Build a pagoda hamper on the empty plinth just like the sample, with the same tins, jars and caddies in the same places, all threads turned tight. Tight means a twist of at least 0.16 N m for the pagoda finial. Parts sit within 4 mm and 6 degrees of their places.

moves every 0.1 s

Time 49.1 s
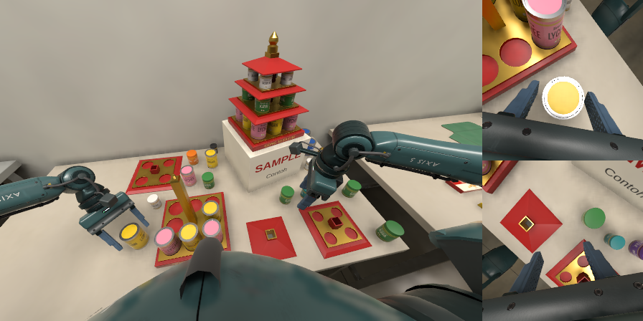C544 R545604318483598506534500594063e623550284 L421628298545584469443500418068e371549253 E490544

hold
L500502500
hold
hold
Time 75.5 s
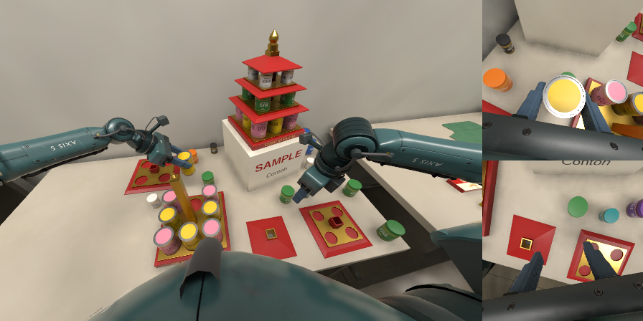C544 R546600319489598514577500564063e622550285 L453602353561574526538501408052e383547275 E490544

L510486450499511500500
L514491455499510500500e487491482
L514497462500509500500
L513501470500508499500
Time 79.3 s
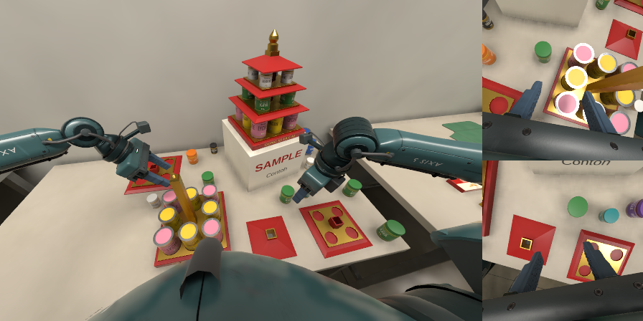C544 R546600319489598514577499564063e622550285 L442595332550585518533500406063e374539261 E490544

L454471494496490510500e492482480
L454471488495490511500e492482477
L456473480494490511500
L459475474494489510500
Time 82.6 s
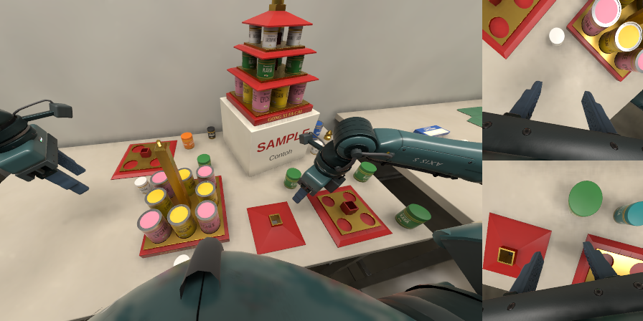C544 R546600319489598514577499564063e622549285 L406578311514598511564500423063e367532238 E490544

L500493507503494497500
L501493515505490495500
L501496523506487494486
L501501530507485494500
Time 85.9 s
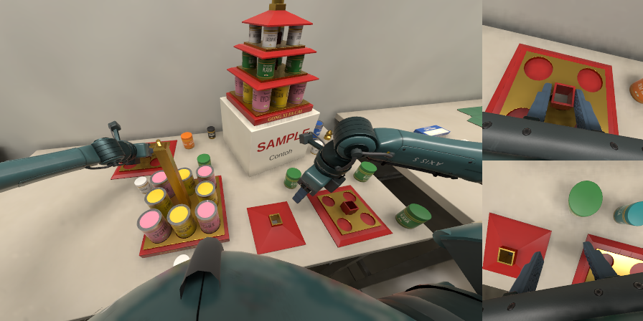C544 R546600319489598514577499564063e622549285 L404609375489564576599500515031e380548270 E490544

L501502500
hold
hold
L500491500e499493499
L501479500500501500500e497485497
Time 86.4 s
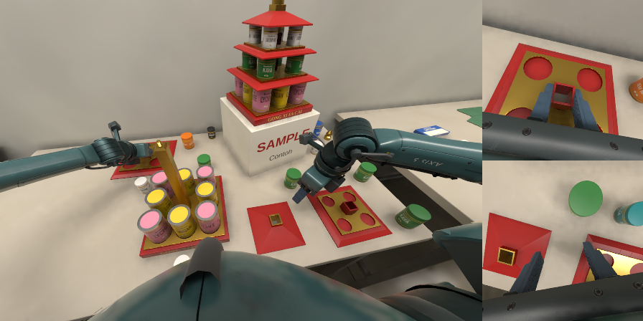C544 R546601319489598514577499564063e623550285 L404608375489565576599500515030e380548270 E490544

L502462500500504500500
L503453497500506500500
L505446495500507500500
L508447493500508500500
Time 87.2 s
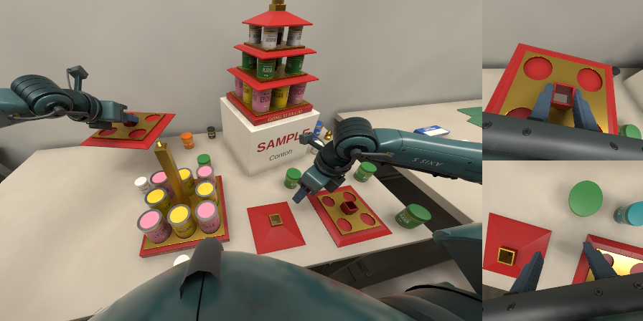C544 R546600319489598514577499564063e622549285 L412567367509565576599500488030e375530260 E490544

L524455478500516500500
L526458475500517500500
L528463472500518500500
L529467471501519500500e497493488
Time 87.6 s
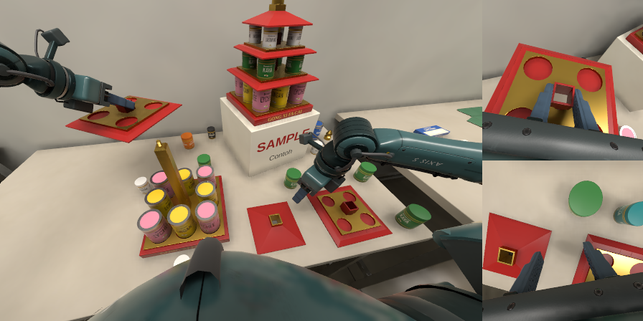C544 R546600319489598514577499564063e622549285 L423550356528564571593500463030e373526254 E490544

L529472470501519500500e497494488
L530475470500519500500
L530480470500518500500
L529483469500518500500
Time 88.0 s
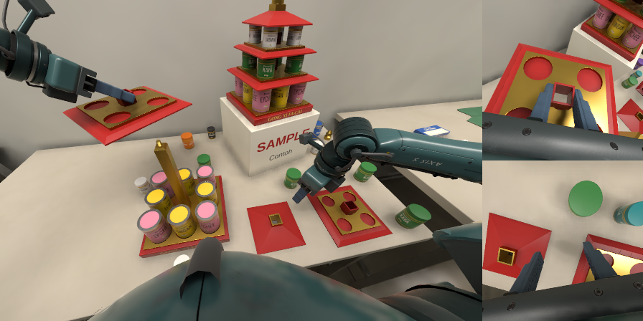C544 R546600319489598514577499564063e622549285 L436540344546564562580501440030e371524250 E490544

L529486469500519500500
L529488469500519500500
L528491470499518500500
L527493470499518500500
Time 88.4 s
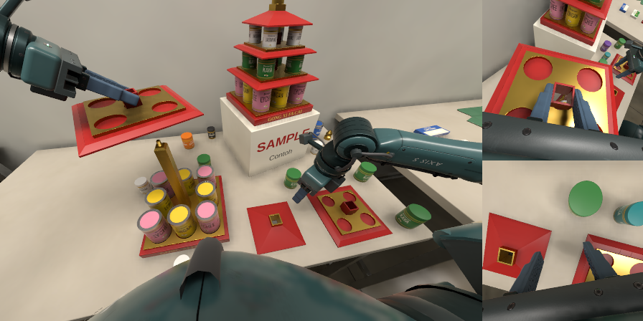C544 R546600319489598514577499564063e622549285 L448536331560565547561501421030e371525249 E490544

L527495471500519499500
L526498471500519499500e501499502
L524500472500518500500
L522502474500518500500
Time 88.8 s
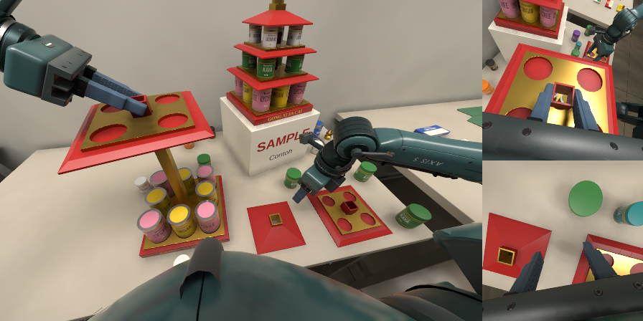C544 R546600319489598514577499564063e622549285 L458535319571565529537501407030e372524251 E490544

L517505479500517500500
L512508484500516500500
L507514491500511500500
L503520497
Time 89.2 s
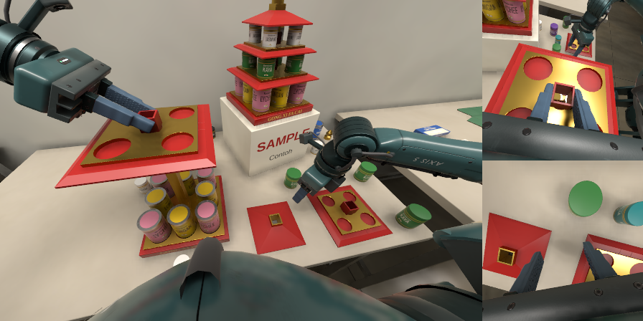C544 R546600319489598514577499564063e622549285 L463540313575565515519501402030e372526254 E490544

L500518499500501500500
L499512500
L500506500
L500502500
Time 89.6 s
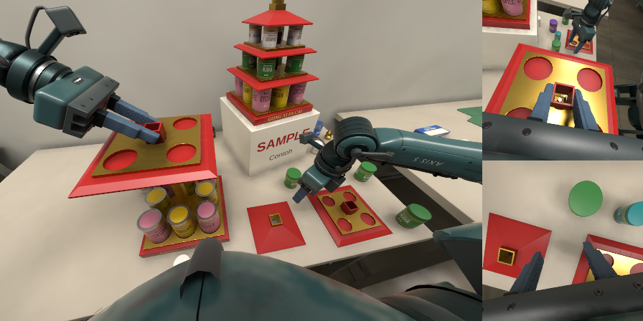C544 R546600319489598514577499564063e622549285 L463545313575565515518501402030e372529253 E490544

hold
hold
L500501500500500499500
L500503500
L500505500
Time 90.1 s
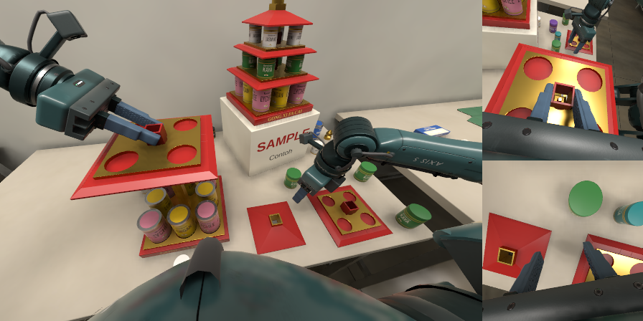C544 R546600319489598514577499564063e622549285 L463546313575564515518501402030e372529253 E490544

L499507500
L499511500
L500516500
L500528500e498507497
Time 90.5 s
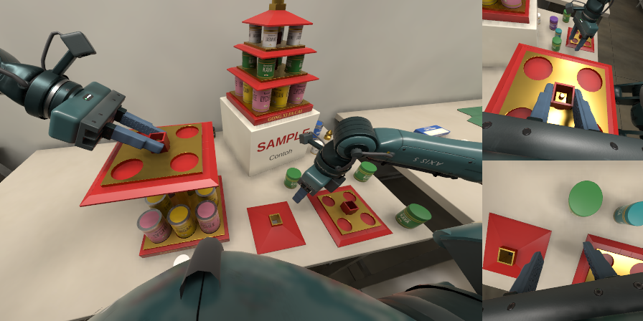C544 R546600319489598514577499564063e622549285 L463551313575564515518501402030e371531252 E490544

L500539500e497511496
L500545500e497513496
L500545500
L499545500
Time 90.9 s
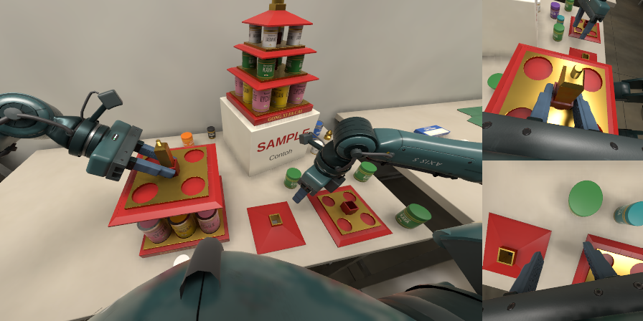C544 R546600319489598514577499564063e622549285 L463570313575564515518501402030e370536251 E490544

L499543500
L499534500
L500523499
L500513499
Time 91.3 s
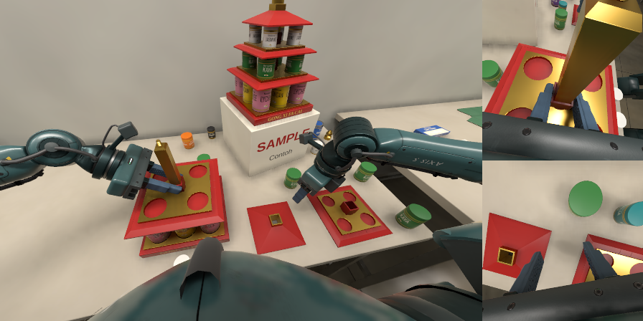C544 R546600319489598514577499564063e622549285 L463583313575564515518501402030e370542251 E490544

L500508500
L500504500
L500501500
L500501500500500500500
hold
R501499500 L500501500500500500510
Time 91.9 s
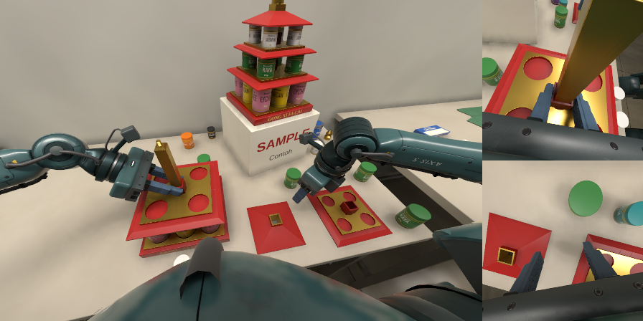C544 R546600319489598514577499564063e622549285 L463585313575564514518501402030e370542252 E490544

R505493503500499501500
R512487506501497502504 L500499500
R524485512503496503500 L500489500
R535485517503495503500 L500477500
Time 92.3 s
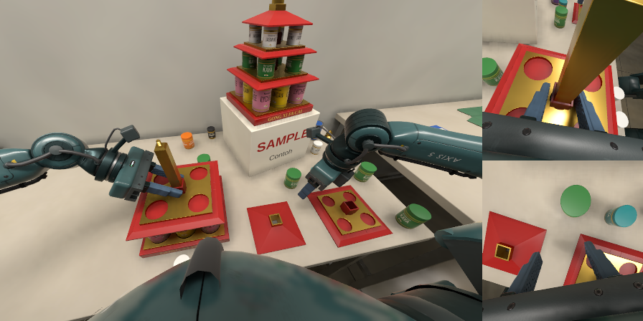C544 R551596322486598516574500567067e626546279 L463583313575564514518501402040e370542251 E490544

R543488520503495503500 L500463500e501485500
R546491521503495503500 L500453500e501481500
R548495521504495503500 L499447500500499500500
R547497521503495503500 L498446500500498501500
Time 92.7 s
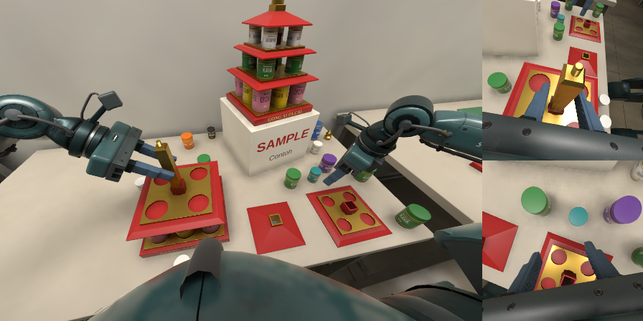C544 R570592330480596519569500572067e632541264 L462566313575564515519501402040e370536251 E490544

R548497522503495503500 L492445500499497502500
R548499522503495503500 L485448500499496503520
R548501522504495503500 L475452500499494504500
R545503520503495503500 L468457499499493505500
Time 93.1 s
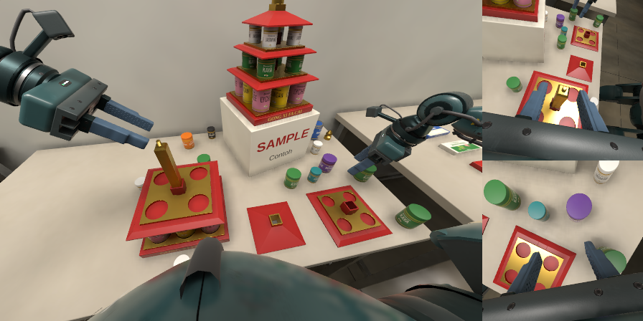C544 R591592339475594521564500577067e633539258 L456543313571568519525501403051e370529249 E490544

R542504519503495503500 L460464499498492505500e498487484
R537506517503495503500 L453470498498491505500
R528508513502496503500 L449479498498491506500
R520509509502496502500 L446486498498491506500
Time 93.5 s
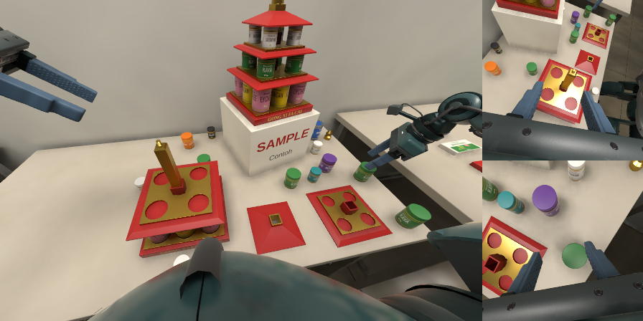C544 R606594346469592523559500581067e633540259 L437530312563573526537501407060e369525242 E490544

R511510505 L444495498497491506500
R504509502501499500500 L442503497497490506500
R500505501 L444513498496490507500
L446521498496490507500
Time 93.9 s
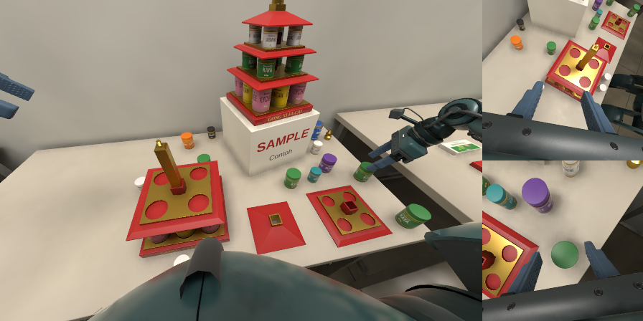C544 R609597348467592523557499582067e633540260 L414531311552580530550501413060e367529235 E490544

L452529498497491506500
L457536498497492505500
L466542498497493504500
L475543499497494504500
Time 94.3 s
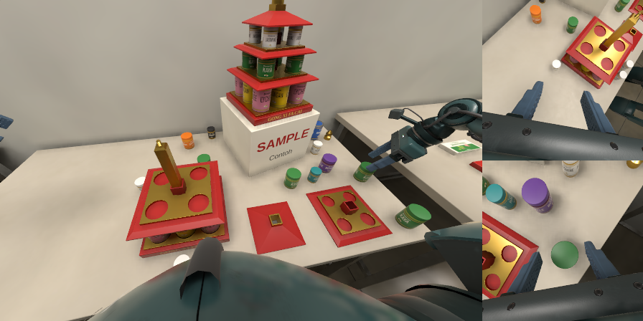C544 R609597348467592523557499582067e633540260 L395545310543584532560500420060e366534227 E490544

L485539499498495503500
L492532500499497502500
L496522500500498501500
L499514500
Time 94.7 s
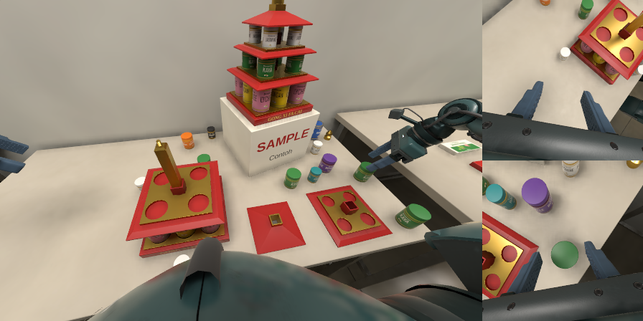C544 R609597348467592523557499582067e633540260 L391559310539586533564501423060e366538222 E490544

L500507500
hold
hold
hold
R500507500
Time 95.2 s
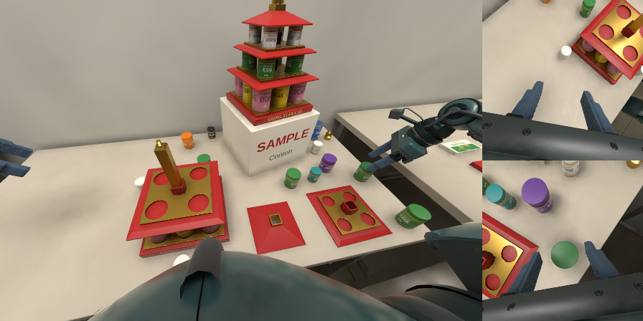C544 R609597348467592523557499582067e633540260 L391561310538586533564501423060e366538222 E490544

R500514501
R500520501
R500521500
R500518499
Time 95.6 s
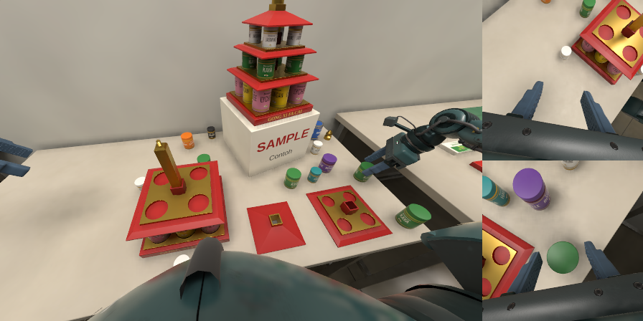C544 R609605348467592523557499582067e632541261 L391561310538586533564501423060e366538222 E490544

R500514500500500501469
R500508501
R500505500
hold
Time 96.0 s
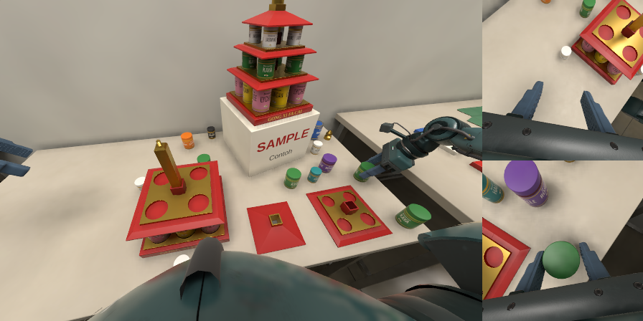C544 R609609348467591523557500582048e632542262 L391561310538586533564501423060e366538222 E490544

hold
hold
R499493500
R497485499
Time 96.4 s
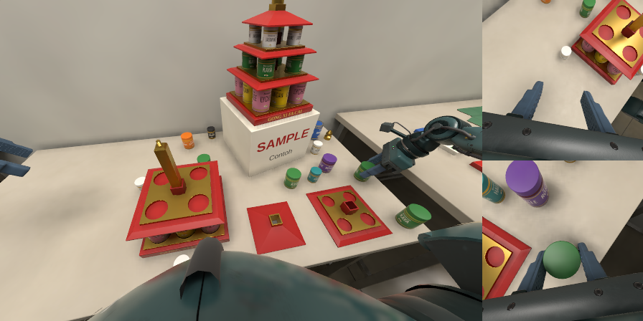C544 R609607348467591523557500582047e632541262 L391561310538586533564501423060e366538222 E490544

R488480496
R477480493
R465480489
R455480486
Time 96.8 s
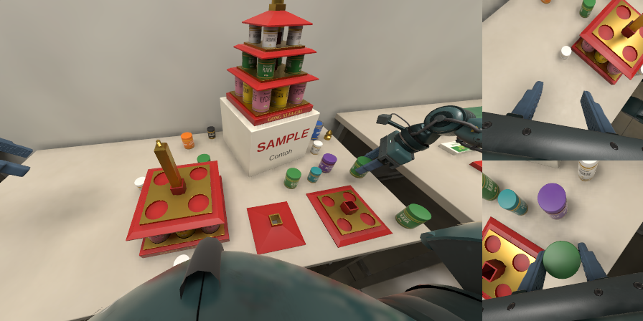C544 R598599344467591523557500582047e633540259 L391561310538586533564501423060e366538222 E490544

R450482483
R450483483
R449484483
R448485484
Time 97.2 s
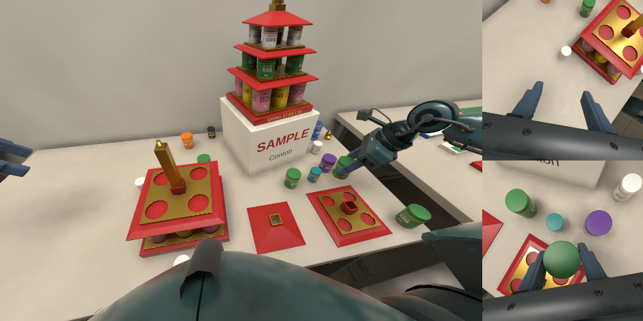C544 R576592337467591524557500582047e633539259 L391561310538586533564501423060e366538222 E490544

R448485484
R449486484
R449487484
R448487483e490506533 Le500501500
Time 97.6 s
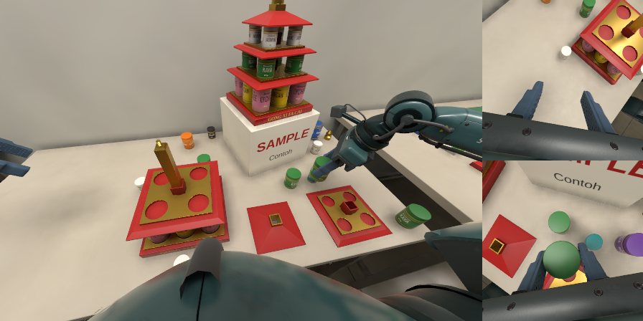C544 R554586330466591523557500582047e631543268 L391560310538586533564501423060e366538222 E490544

R448487483
R449487484
R448489483
R449489483500500500500
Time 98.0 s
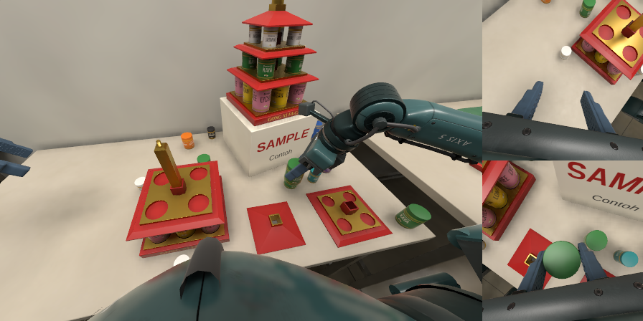C544 R532581323466591523557500582047e623545285 L391561310538586533564501423060e366539222 E490544

R447489483
R448490484e457498549
R448490483e451494546
R448490483e446492542
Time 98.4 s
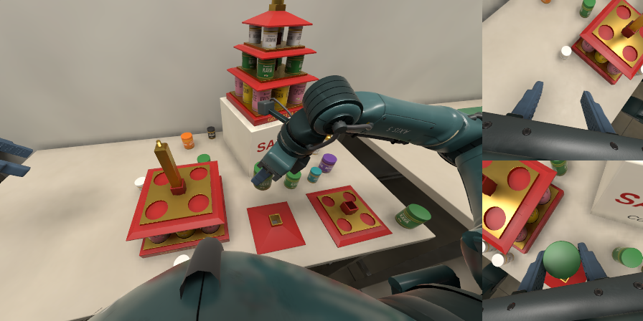C544 R510577316466591523557500582047e604545306 L391561310538586533564501423060e366539222 E490544

R448491483e443493537
R447493483e439491531 Le501499500
R448494483
R451495484 L500499500500500500500
